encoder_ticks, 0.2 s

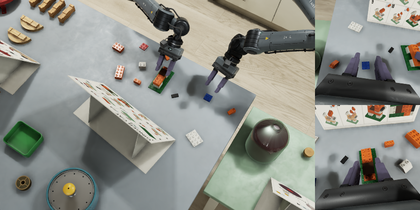R joints 28 21 -54 116 -58 -90 -66, 460 -33 67, 68 2 -73, 3 -100 0, 42. L joints 106 54 -138 138 -25 -56 -47, 434 198 107, 70 -13 -71, -18 -98 0, 42. Torso joints 490. Camera 1224 421 1484, -38 -24 -89, -54 84 0
2367,2289,1435,3373,1389,1029,1292,42,3249,2664,476,3622,1765,1406,1514,42,490

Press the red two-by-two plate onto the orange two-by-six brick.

2344,2274,1469,3382,1384,1015,1263,42,3236,2672,493,3622,1757,1405,1508,42,490
